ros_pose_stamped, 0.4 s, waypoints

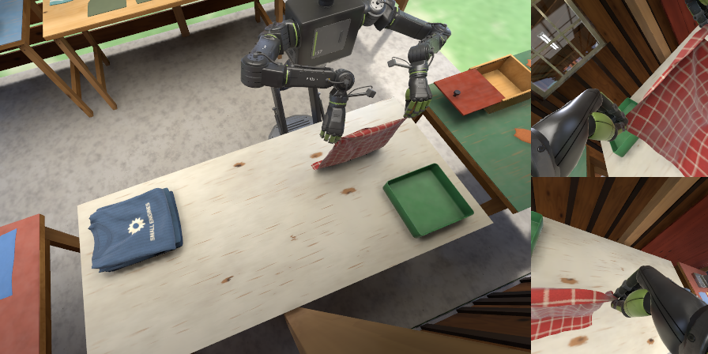R 504 -170 277, -1 1 -100, 85 -52 -1, 0, tips 15 39 125, 20 52 126, 4 48 126, -13 47 122, -28 49 109. L 510 152 275, 35 -15 -93, -85 36 -38, 0, tips 15 -42 124, 22 -48 125, 4 -49 126, -12 -47 122, -27 -49 110. Base. Camera 953 -585 1138, -42 12 -90, 36 93 -4
right_pose: {position: {x: 0.5036, y: -0.1704, z: 0.2767}, orientation: {x: -0.872, y: -0.489, z: -0.001, w: 0.007}}
right_gripper: {position: 0.0000}
right_thumb: {thumb_x: 0.0153, thumb_y: 0.0389, thumb_z: 0.1254}
right_index: {index_x: 0.0200, index_y: 0.0523, index_z: 0.1261}
right_middle: {middle_x: 0.0039, middle_y: 0.0483, middle_z: 0.1258}
right_ring: {ring_x: -0.0125, ring_y: 0.0473, ring_z: 0.1218}
right_little: {little_x: -0.0278, little_y: 0.0489, little_z: 0.1092}
left_pose: {position: {x: 0.5096, y: 0.1524, z: 0.2750}, orientation: {x: -0.542, y: 0.818, z: -0.162, w: 0.105}}
left_gripper: {position: 0.0000}
left_thumb: {thumb_x: 0.0149, thumb_y: -0.0416, thumb_z: 0.1241}
left_index: {index_x: 0.0223, index_y: -0.0481, index_z: 0.1249}
left_middle: {middle_x: 0.0042, middle_y: -0.0492, middle_z: 0.1264}
left_ring: {ring_x: -0.0123, ring_y: -0.0467, ring_z: 0.1218}
left_little: {little_x: -0.0271, little_y: -0.0494, little_z: 0.1095}
base: {forward: 0.0000, left: 0.0000, turn_left: 0.000}

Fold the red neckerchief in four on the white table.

right_pose: {position: {x: 0.5394, y: -0.1726, z: 0.2453}, orientation: {x: -0.873, y: -0.488, z: -0.002, w: 0.006}}
right_thumb: {thumb_x: 0.0168, thumb_y: 0.0580, thumb_z: 0.1183}
right_index: {index_x: 0.0195, index_y: 0.0395, index_z: 0.1210}
right_middle: {middle_x: 0.0045, middle_y: 0.0426, middle_z: 0.1228}
right_ring: {ring_x: -0.0125, ring_y: 0.0477, ring_z: 0.1217}
right_little: {little_x: -0.0278, little_y: 0.0494, little_z: 0.1092}
left_pose: {position: {x: 0.5460, y: 0.1539, z: 0.2428}, orientation: {x: -0.543, y: 0.817, z: -0.162, w: 0.107}}
left_thumb: {thumb_x: 0.0169, thumb_y: -0.0563, thumb_z: 0.1184}
left_index: {index_x: 0.0202, index_y: -0.0392, index_z: 0.1210}
left_middle: {middle_x: 0.0044, middle_y: -0.0438, middle_z: 0.1238}
left_little: {little_x: -0.0270, little_y: -0.0494, little_z: 0.1095}
